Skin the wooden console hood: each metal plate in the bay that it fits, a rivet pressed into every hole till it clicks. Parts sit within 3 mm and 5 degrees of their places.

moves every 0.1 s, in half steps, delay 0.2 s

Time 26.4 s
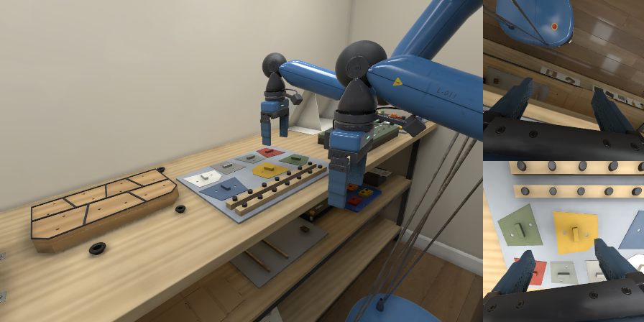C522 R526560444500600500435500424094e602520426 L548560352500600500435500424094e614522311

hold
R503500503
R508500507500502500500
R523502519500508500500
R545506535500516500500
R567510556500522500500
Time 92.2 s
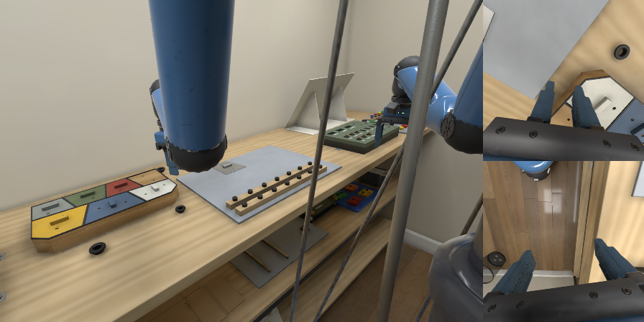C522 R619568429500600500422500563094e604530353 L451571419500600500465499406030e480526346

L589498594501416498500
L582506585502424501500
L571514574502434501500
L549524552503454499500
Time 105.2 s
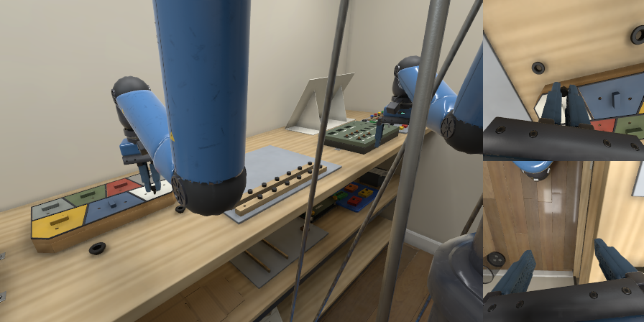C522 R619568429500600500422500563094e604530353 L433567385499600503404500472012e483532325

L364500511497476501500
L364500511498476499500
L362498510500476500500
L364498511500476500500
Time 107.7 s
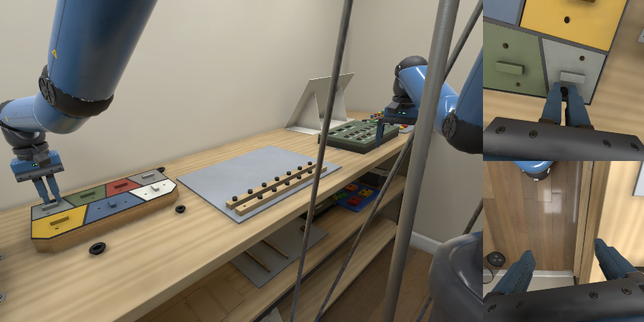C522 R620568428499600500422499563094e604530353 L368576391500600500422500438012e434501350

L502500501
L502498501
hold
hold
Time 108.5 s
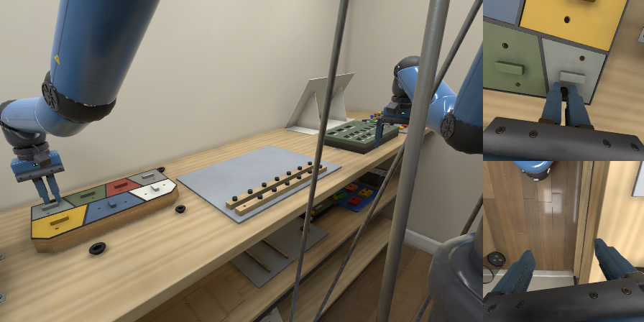C522 R619568429500600500422500563094e604530353 L368576391500600500422500438012e436503349

hold
hold
L500500500
hold
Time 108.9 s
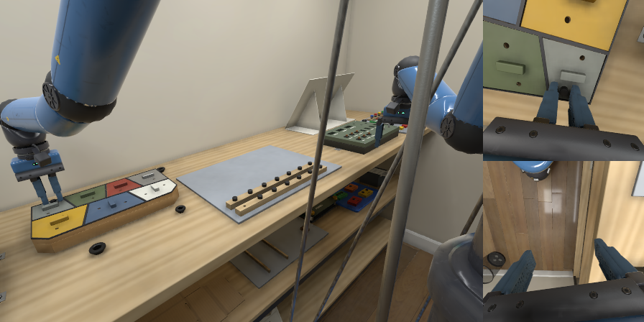C522 R619568429500600500422500563094e604530353 L368576391499600500422500438020e436503349

hold
hold
hold
L500494500
L503486499500500500509
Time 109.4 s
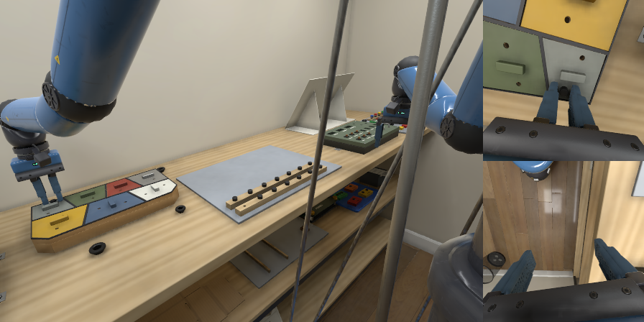C522 R619568429500600500422500563094e604530353 L368576391499600500422500438020e436503349

L513480498
L528478499
L556482499
L585492499
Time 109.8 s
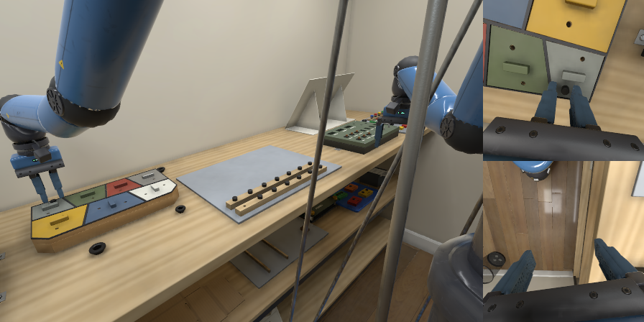C522 R619568429500600500422500563094e604530353 L370572391499600500422500438029e437505349

L615500499
L632500499
L640502495
L642502496
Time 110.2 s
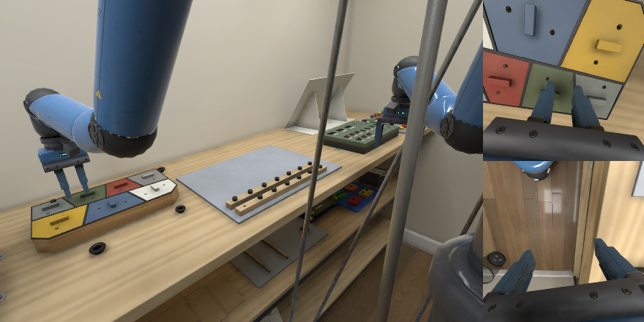C522 R619568429500600500422500563094e604530353 L391571391499600500422499438029e452518344

L641502498
L639502497
L639502497
L641500498
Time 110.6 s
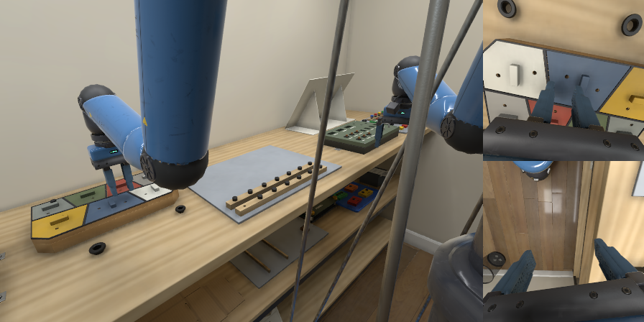C522 R619568429500600500422500563094e604530353 L421571390499600500422499438029e473529334

L641500498
L641502498
L641502498
L639502497
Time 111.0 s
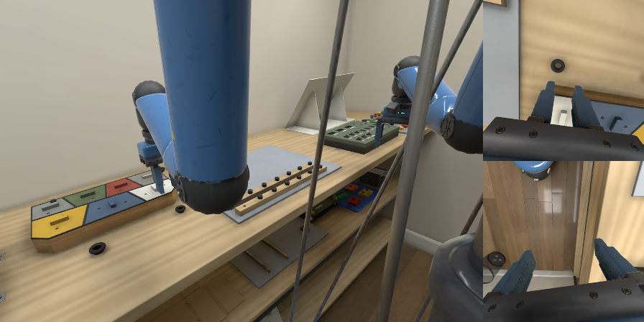C522 R619568429500600500422500563094e604530353 L456571389499600500422499438029e490533319

L630508498
L615514499
L585520499
L556522499
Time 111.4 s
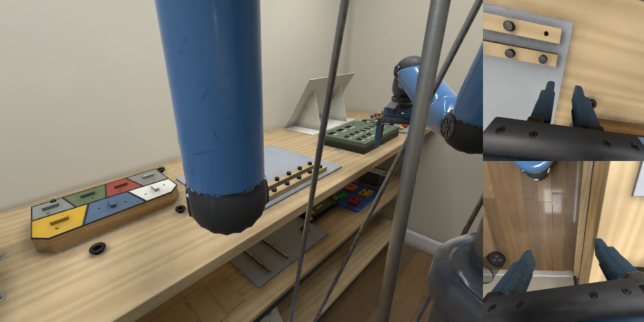C522 R619568429500600500422500563094e604530353 L481572388498600500422499438029e493533312

L530514500
hold
hold
L500500500
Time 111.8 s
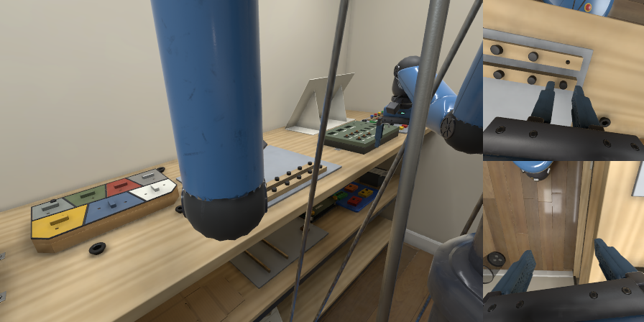C522 R619568429500600500422500563094e604530353 L491575388499600500422499438029e493533310

hold
hold
L500510500
L500520500
L500524500
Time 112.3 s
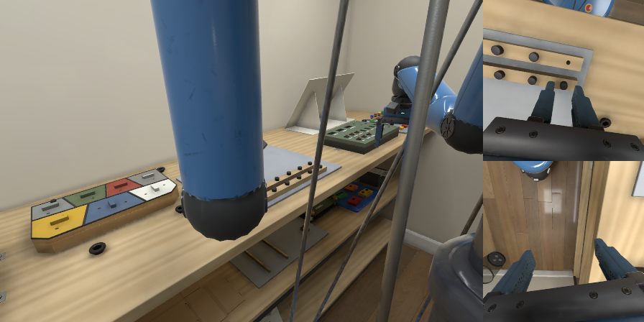C522 R619568429500600500422500563094e604530353 L491575388499600500422500438029e493533310

L500522500501500498470
L500514500
L500506500500500500500
hold
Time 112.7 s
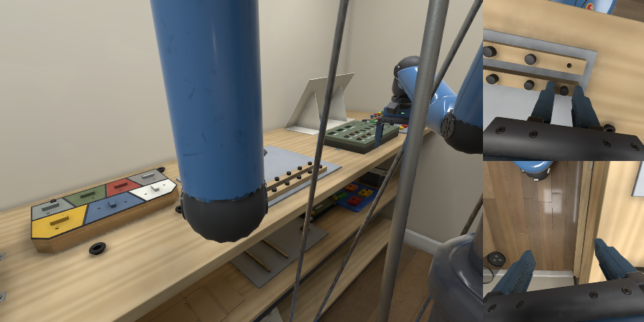C522 R619568429500600500422500563094e604530353 L491580388500600500422500438029e493533309

hold
hold
hold
hold
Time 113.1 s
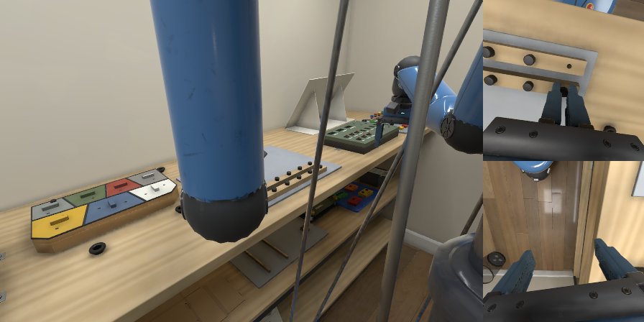C522 R619568429500600500422500563094e604530353 L491581388500600500422500438012e493533309

L500500500
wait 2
L500494500
L498484499
L494464500
L486450497
L463450495
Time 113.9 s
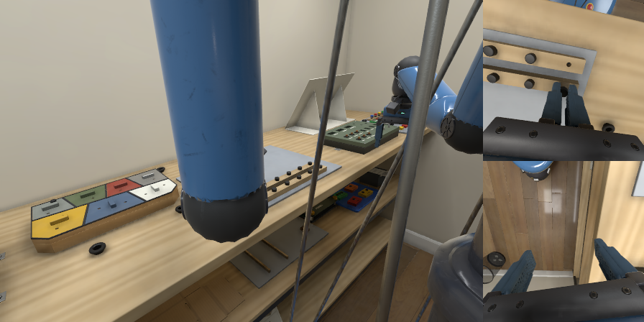C522 R619568429500600500422500563094e604530353 L491578388500600500422500438012e493533309

L434458493
L403474491
L379490488
L366500488
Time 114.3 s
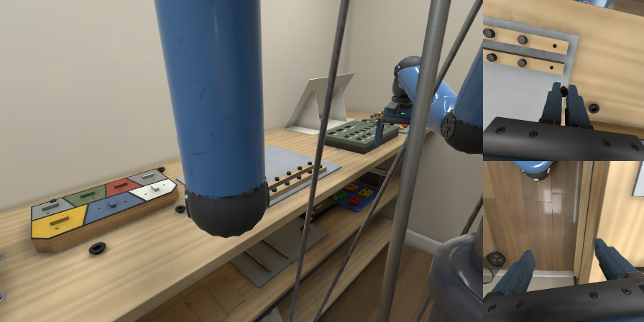C522 R619568429500600500422500563094e604530353 L477568387501600501422501438012e493533312

L362500488
L362500487
L362500487
L362500487
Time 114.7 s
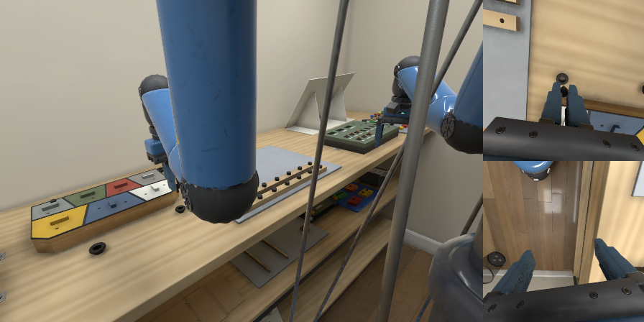C522 R619568429500600500422500563094e604530353 L451567385501600501422501438012e491533318

L362500487
L362500488
L362500488
L361500486
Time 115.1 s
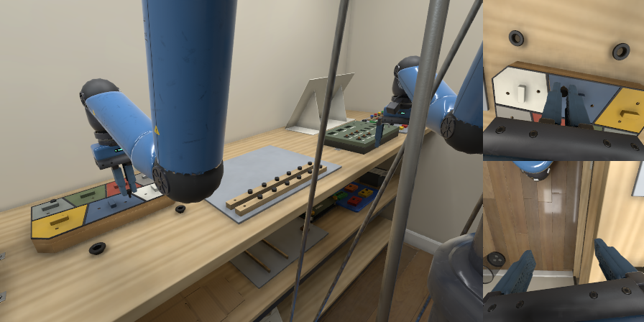C522 R619568429500600500422500563094e604530353 L422568382501600500422501438012e479531328

L362500487
L370500489
L383500490
L410504491
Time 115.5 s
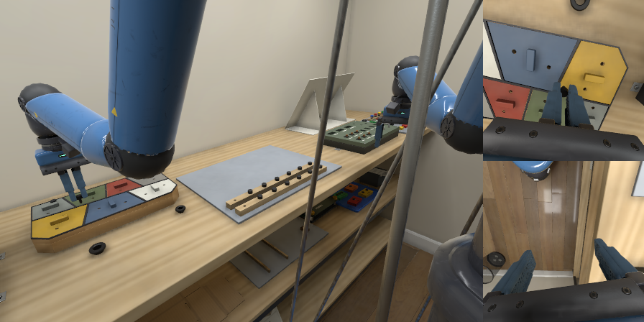C522 R619568429500600500422500563094e604530353 L392568379501600500422501438012e460524336

L438508495
L469508497
L489504500
hold
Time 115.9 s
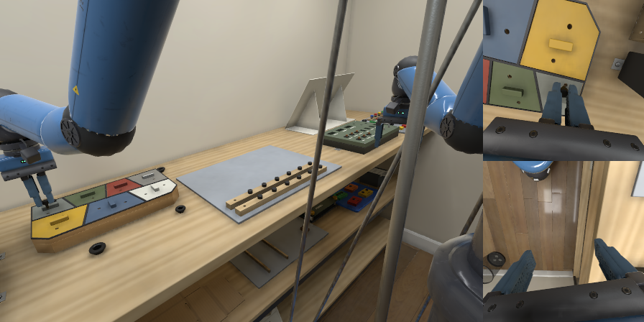C522 R619568429500600500422500563094e604530353 L374569378500600500422500438012e445515340

L500500500
hold
hold
L498508499
L500516500
